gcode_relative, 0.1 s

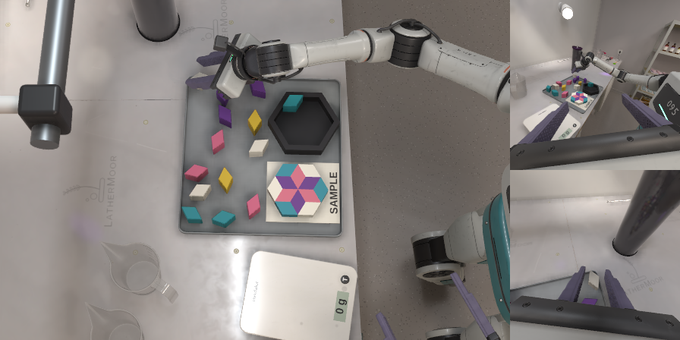R 697 -460 967, 59 -31 -75, -47 -88 0, 46. L 345 96 1184, 23 -91 -36, -88 -35 33, 128. Camera 635 259 2414, -3 -32 -95, -100 8 0

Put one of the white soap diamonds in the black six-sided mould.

T1 G91 G1 X0.0 Y0.1 Z-3.6
